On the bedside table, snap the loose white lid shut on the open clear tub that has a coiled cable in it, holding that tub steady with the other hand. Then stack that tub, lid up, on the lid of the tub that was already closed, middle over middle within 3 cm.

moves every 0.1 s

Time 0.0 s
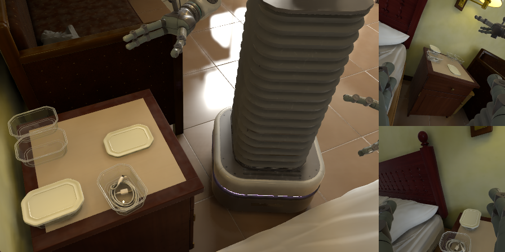C547 R477617427444507418419517557126t500425646i512574647m488574647e442557507 L610659402401507488486459590126t500575645i512426647m488426647e665621499

R501498501 L501499501
Le511498499
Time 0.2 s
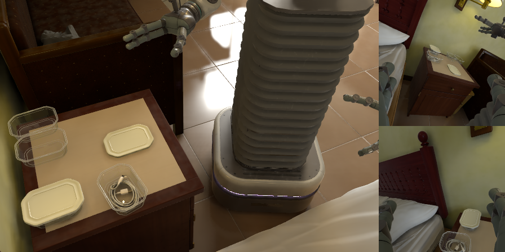C547 R477617427444507418419517557126t500425646i512574647m488574647e442556507 L610659402401507487486459590126t500575645i512426647m488426647e665621499

R501499501 Le527495498
L501499500e536493495
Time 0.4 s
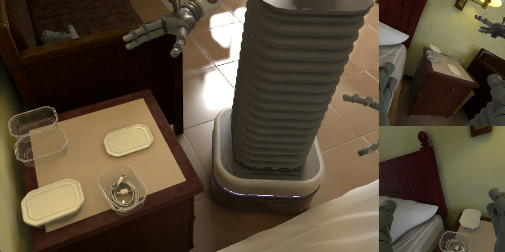C547 R477617427444507418419517557126t500425646i512574647m488574647e442556507 L610659402401507488486459590126t500575645i512426647m488426647e671620499

L501499500e538491492
Le537489490
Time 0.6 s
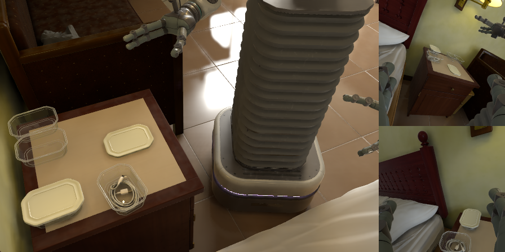C547 R477617427444507418419517557126t500425646i512574647m488574647e442557507 L610659402401507488486459590126t500575645i512426647m488426647e679618497

Le535488488
Le533487486
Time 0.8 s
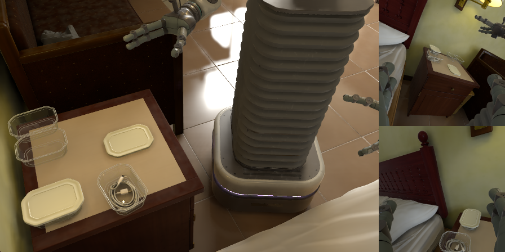C547 R477617427444507418419517557126t500425646i512574647m488574647e442557507 L610659402401507488486459590126t500575645i512426647m488426647e687615495

Le530486485
Le527485483
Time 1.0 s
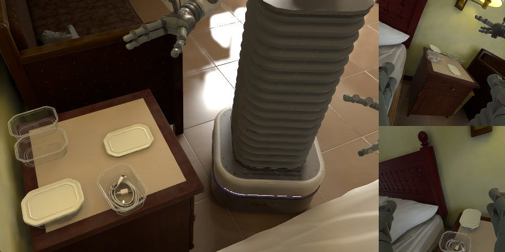C547 R477617427444507418419517557126t500425646i512574647m488574647e442556507 L610659402401507487486459590126t500575645i512426647m488426647e694612492

Le525485482
Le523485481
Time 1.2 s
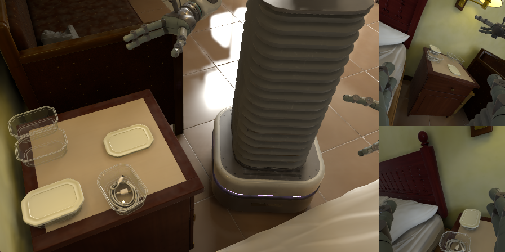C547 R478617427444507418419517557126t500425646i512574647m488574647e442556507 L610659402401507487486459590126t500575645i512426647m488426647e699609488

L500499501e521484480
Le518484480
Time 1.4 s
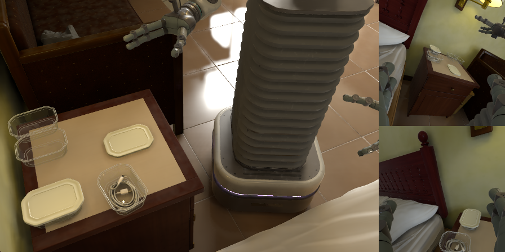C547 R478617427444507418419517557126t500425646i512574647m488574647e442557507 L610659402401507487486459590126t500575645i512426647m488426647e704605483

R500499500t500502500i500498500m500498500 L500498501t500498500i500502500m500502500e515486481
R498500497504499501500t500502501 L493498501499500500500t500495500i500505500m500505500
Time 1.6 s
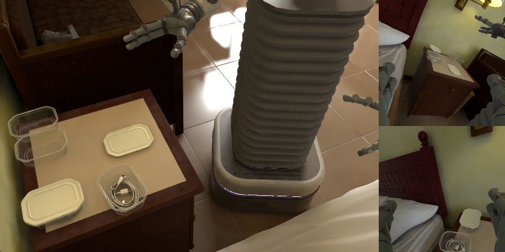C547 R477617426444508418419517557126t500426646i512572647m488572647e442557507 L609659402401507487485459590126t500574646i512427647m488427647e707602479

R496502493509498501500t500506502i500496501m500496501 L483496502498499499500t500495500i500505500m500505500
R493504489513496502500t500502500i500499500m500499500 L471495502497499498500t500495500i500505500m500505500
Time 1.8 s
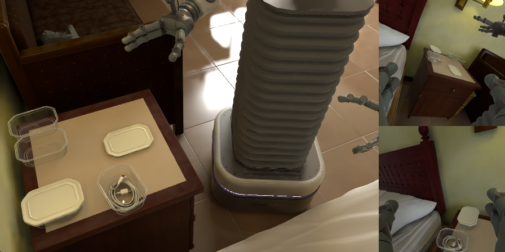C547 R476618424445514417418511556125t500429647i512571647m488571647e441553504 L605658402401508486484461591122t500570646i512431647m488431647e707603479

R491506486516495503500t500502501i500498501m500498501 L463494502496498498500t500498501i500502501m500502501
R491506484518494504500t500498498i500500499m500500499 L458493502496498498500t500500499i500501500m500501500
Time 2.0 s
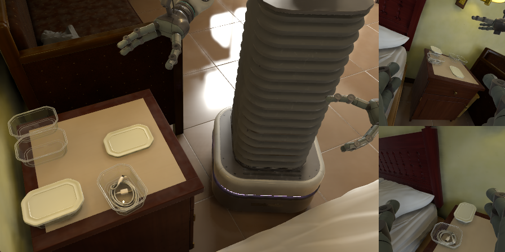C547 R474620421448523417415502553124t500429647i512570647m488570647e440546498 L596657402402509485483464592119t500569646i512432647m488432647e704604478

R491506484518494504500t500500499i500499500m500499500 L458493502496498497500t500500501i500501500m500501500
R491506485517493504500t500504501i500497501m500497501 L458493502496498497500t500496502i500504501m500504501
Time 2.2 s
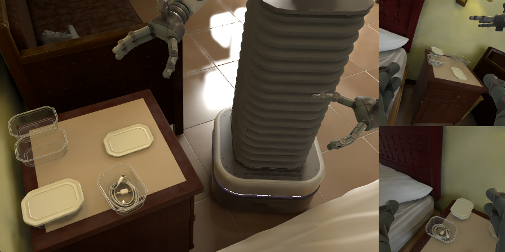C547 R472622417452532419413492549124t500429646i512570647m488570647e439537491 L586656402402511483481467592119t500569646i512433647m488433647e702606477

R491506486516491504500t500501500i500499500m500499500 L458494502496498497500t500499500i500499500m500499500e488505487
R491506485516490504500t500499499i500501499m500501499 L457493502496498497500t500496500i500502500m500502500e487504483
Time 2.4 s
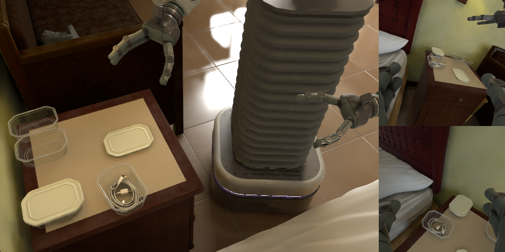C547 R470624414456541420410484541120t500431647i512568648m488568648e441528484 L577655402402512482479470593116t500567647i512434647m488434647e698608474

R492505485516490503500t500498499 L459493502496497497500t500502499i500498499m500498499e486504482
R492505486516488503500 L457493503496497497500t500498500i500502500m500502500
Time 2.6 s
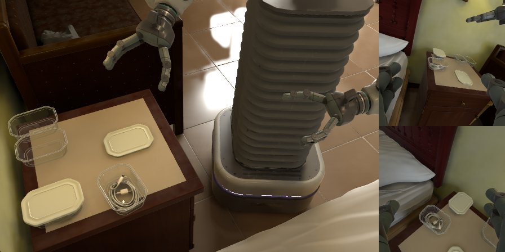C547 R468625410462549422408478531124t500429646i512570647m488570647e443520478 L567654403403514479476473593116t500567646i512434647m488434647e695609471

R492505486515487502500 L458494503496498497500t500502499i500498499m500498499
R492505487514487501500 L457493502496498497500e483495463
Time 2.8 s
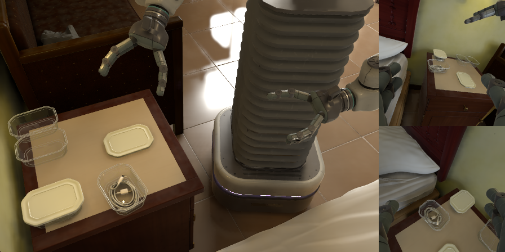C547 R466627407469557424405473519124t500429646i512570646m488570646e446511473 L557653403404515477474477594115t500567646i512434647m488434647e692609465

R492504487514487501500 L457493502496498497500e483484446
R493504488513487500500 L460493502496498497500
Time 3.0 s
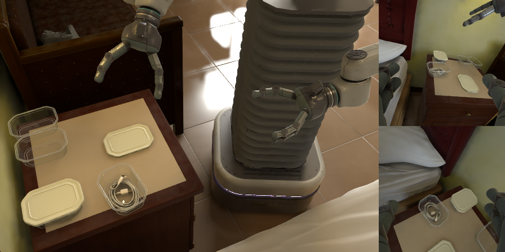C547 R465629404476565428404471506124t500429646i512570646m488570646e450505470 L548651403404516476473480594118t500568646i512433646m488433646e688607454

R494504488512487499500 L464495502496498497500
R494504489512487498500 L464496502496498497500
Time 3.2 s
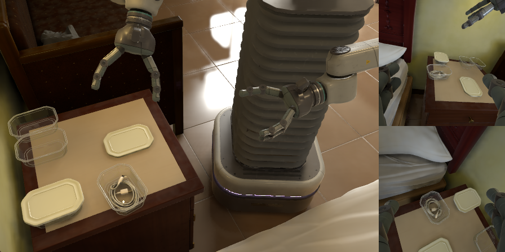C547 R463630401483571432404472494124t500429646i512570646m488570646e452501469 L540650403405517473471484594118t500568646i512433646m488433646e682599440

R493503489513487498500 L461496503496498497500
R493503489513486498500 L459494503496498497500
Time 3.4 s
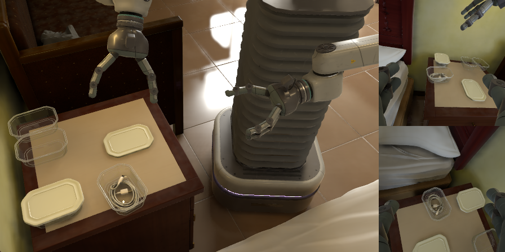C547 R462632399491578438405475482124t500429646i512570646m488570646e452499470 L531650403406518471469487594118t500568646i512433646m488433646e674596432

R493503489513486497500 L457494503496498497500
R493504490514487497500 L458494502496498497500
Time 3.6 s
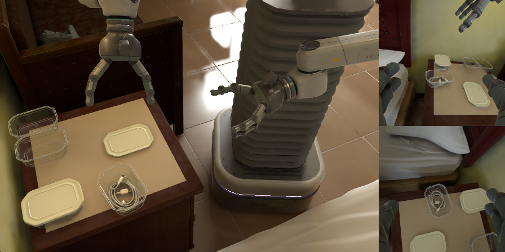C547 R460633396499584445407479470124t500429646i512570646m488570646e450501474 L521649404407519469467491594118t500568646i512433646m488433646e664594427

R494504489515487497500 L457493502496498497500
R494504489515487496500 L459493502496498497500
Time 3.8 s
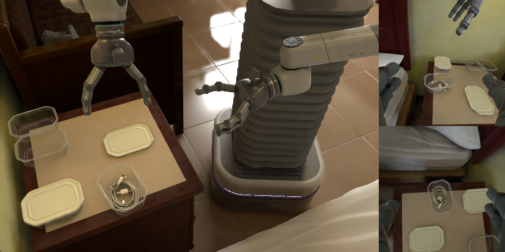C547 R458634394506589455410485459124t500429646i512570646m488570646e447507478 L511647404408520467466494594118t500568646i512433646m488433646e654592425

R494504489514487496500 L461493502496498497500
R495503491513488496500 L466494502497498497500
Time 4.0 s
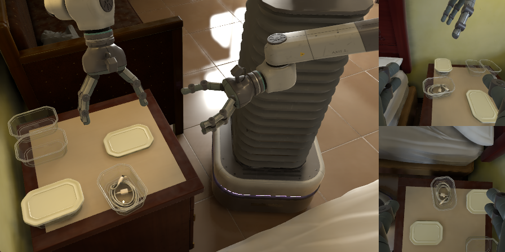C547 R457636391513593465414493449124t500429646i512570646m488570646e444514480 L503646404409521465464498593118t500568646i512433646m488433646e644590424

R497502493511491497500 L474495502498499498500
R499500496507494498500 L485495502
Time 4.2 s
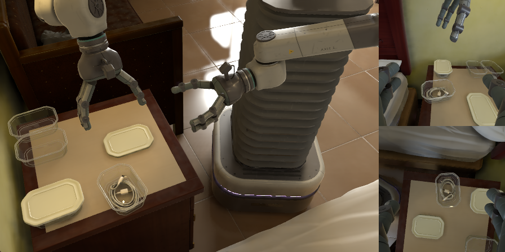C547 R457637391517595474417499444124t500429646i512570646m488570646e443519478 L498645405409522465464500593118t500568646i512433646m488433646e637588424

L494498501
L499500498500499499500
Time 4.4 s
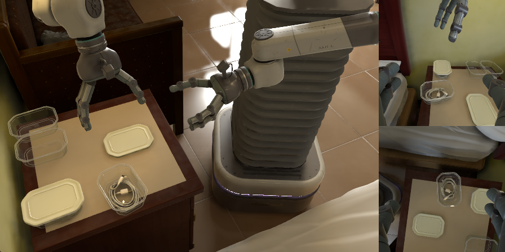C547 R457636391518595475418500443124t500429646i512570646m488570646e443520477 L497645405409522464463500593118t500568646i512433646m488433646e635588425

L500500498
L500500498500500500500
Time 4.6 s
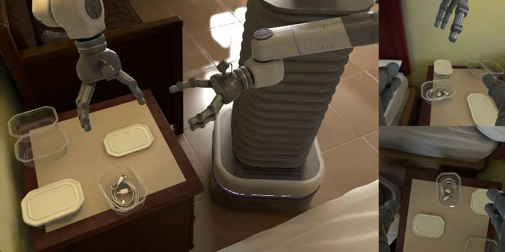C547 R457636390517595475418500443124t500429646i512570646m488570646e443520476 L497645405410522464463500593118t500568646i512433646m488433646e635588424

hold
hold
hold
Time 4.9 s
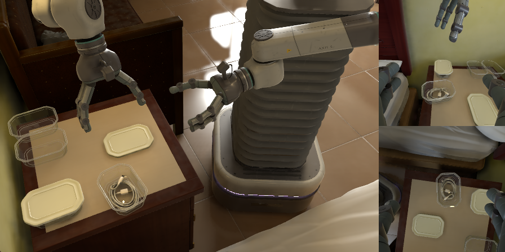C547 R457636390517595475418500443124t500429646i512570646m488570646e443520476 L497645404409522464463500593118t500568646i512433646m488433646e635588424

R499500499 L500501501
R499505499500500500500e498509503 L500506501e501509501
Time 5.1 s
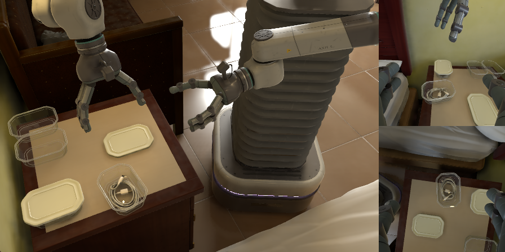C547 R457637390517595475418500443124t500429646i512570646m488570646e443520476 L497645404409522464463500593118t500568646i512433646m488433646e635588424

R499511499e497519505 L499512500e503518501
R498518500e496526506 L499517500e504525499
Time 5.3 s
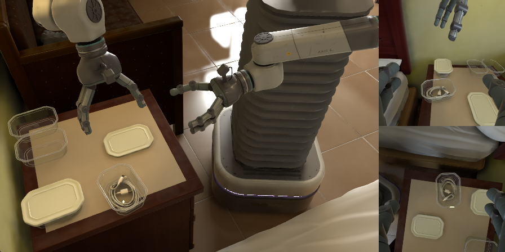C547 R456639390517595475418500443124t500429646i512570646m488570646e443524477 L497649404410523464463500593118t500568646i512433646m488433646e636592425

R500520501e496529506 L500518501e504527498
R503521502500500500500e496533505 L503522502e503531500
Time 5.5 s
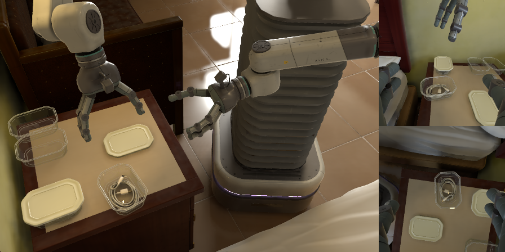C547 R455645389518595475418500443124t500429646i512570646m488570646e441530478 L496654404410523464463500593118t500568646i512433646m488433646e636598425

R503520502e496533504 L503522501500500501500e502530500
R502520502e497532504 L502521502e501529499
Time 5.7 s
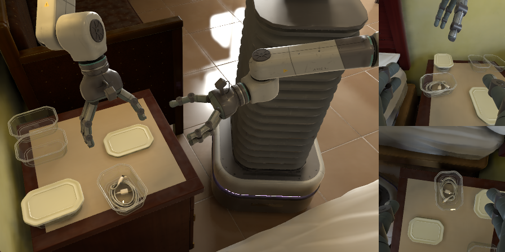C547 R456650390518595475418500443124t500429646i512570646m488570646e441537479 L497659404409522464463500593118t500568646i512433646m488433646e637605425

R501520502e497530503 L501520502e501527497
R500520501501500500500e498528502 L500519501e500525495
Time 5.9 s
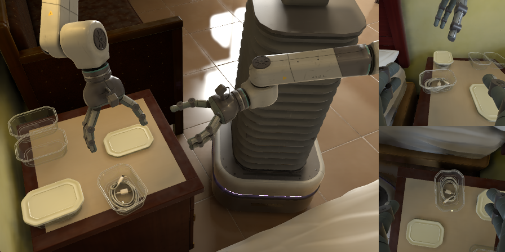C547 R456655390518595475418500443124t500429646i512570646m488570646e440544480 L497664405409522464463499593118t500568646i512433646m488433646e638611424

R500519500e499525499 L500519499500500500500e500525495
R501518501e499520498 L501518500e500525494
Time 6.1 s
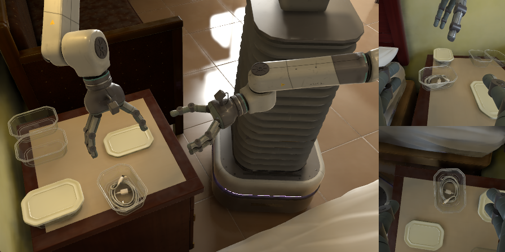C547 R456660390518595476418501443124t500429646i512570646m488570646e440549480 L497669404409523464463499593118t500568646i512433646m488433646e638617423

R502518502e500518497 L501518501500500500500e501526494
R501518502e500518496 L501519502e500527494
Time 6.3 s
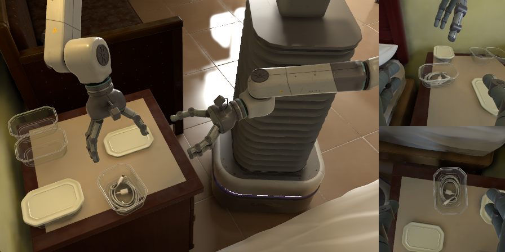C547 R456665390518595476418501443124t500429646i512570646m488570646e440552479 L497673404409523464463499593118t500568646i512433646m488433646e639623422

R501517501e500516495 L501519501e500526493
R500518501e500517494 L501519500500500500500e500527493
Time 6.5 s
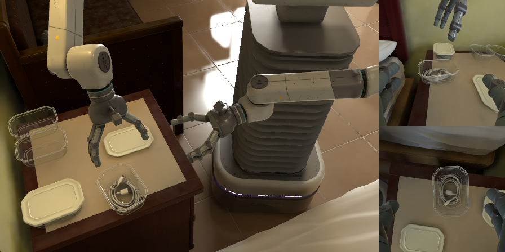C547 R456669390518595476418501443124t500429646i512570646m488570646e440555478 L497678405409523464463499593118t500568646i512433646m488433646e639628420

R501519501e501517494 L501518500e501527493
R501519501e501517494 L501519501e501528493
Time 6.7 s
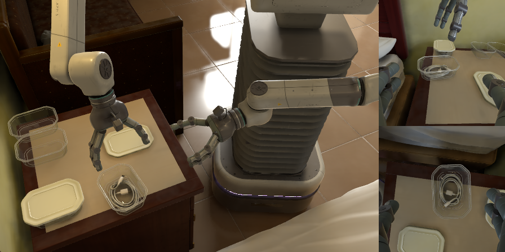C547 R456674390518595476418501443124t500429646i512570646m488570646e441558477 L497683405409523464463499593118t500568646i512433646m488433646e640634419

R501519502e501518495 L501520501e500529494
R500518501e501518495 L500518501e500528493
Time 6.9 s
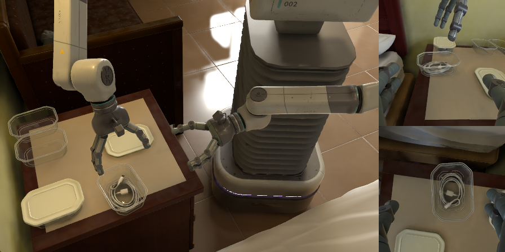C547 R456679390518595476418501443124t500429646i512570646m488570646e441561476 L497688405409523464463499593118t500568646i512433646m488433646e640641417

R501518501e501518495 L500517500e500528493
R501517501e501518496 L501518500e501529493
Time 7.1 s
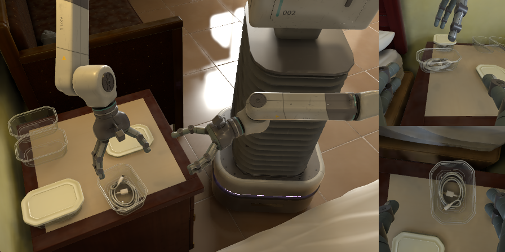C547 R456683390518595476418501443124t500429646i512570646m488570646e441564475 L497691404409523464463499593118t500568646i512433646m488433646e640647416

R501517501e501519497 L501518501e501530493
R501515501e502517498 L501515501e501529491
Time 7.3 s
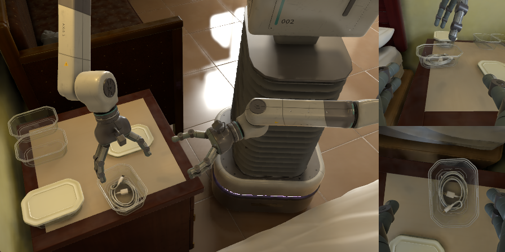C547 R456687390518595476418501443124t500429646i512570646m488570646e442568474 L497696404409523464463499593118t500568646i512433646m488433646e641654414

R500510501499500500500e503514499 L501510500499500500500e501527489
R500505501e502511501 L501505499e501520492
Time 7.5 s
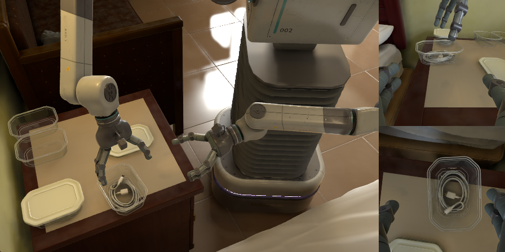C547 R456690390518595475418500443124t500429646i512570646m488570646e443570474 L497699404410523464463500593118t500568646i512433646m488433646e642660412

R501500501499500500500e500509502
Re498506501 L500497501499500501500
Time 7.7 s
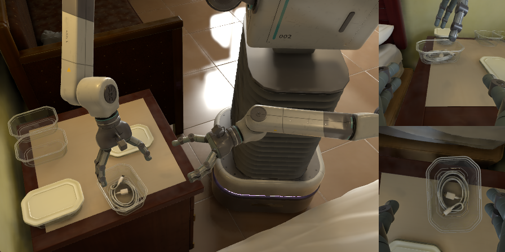C547 R456690389518595475418500443124t500429646i512570646m488570646e443571475 L497699404410523464463500593118t500568646i512433646m488433646e642662411

R501498502
hold
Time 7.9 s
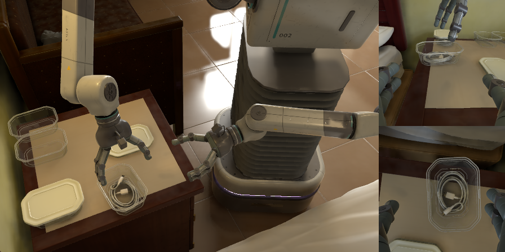C547 R456690390518595474418500443124t500429646i512570646m488570646e443571476 L497699404409522464463500593118t500568646i512433646m488433646e642662411

L501501500
R500501500t500499500i500501500m500501500
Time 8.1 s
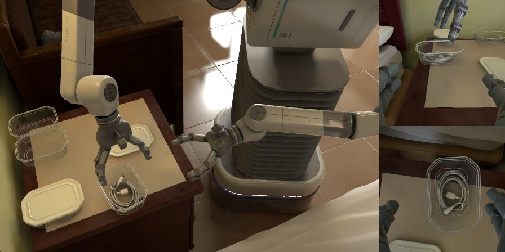C547 R456690390518595475418500443124t500429646i512570646m488570646e443571476 L497699404409522464463500593118t500568646i512433646m488433646e642662412

R498504498t500498500i500502500m500502500
R495509495
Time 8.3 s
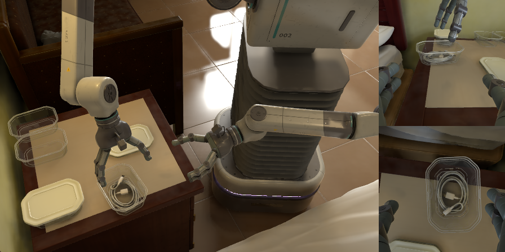C547 R456691389518595475418500443126t500428646i512571646m488571646e443572475 L497699404409522464463500593118t500568646i512433646m488433646e642662412

R491519492
R489528490
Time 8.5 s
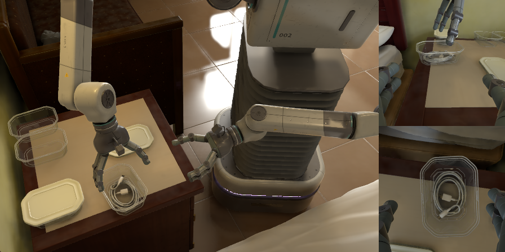C547 R454695387518595475418500443126t500427646i512572646m488572646e441577474 L497699404409522464463500593118t500568646i512433646m488433646e642662412

R493529492
R498525497
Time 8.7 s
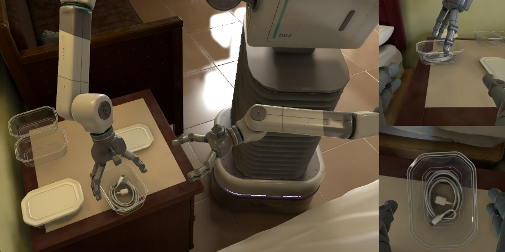C547 R452702385518595475418501443126t500427646i512572646m488572646e440584472 L497699404409522464463500593118t500568646i512433646m488433646e642662412

R501517500500500501500
R501511501
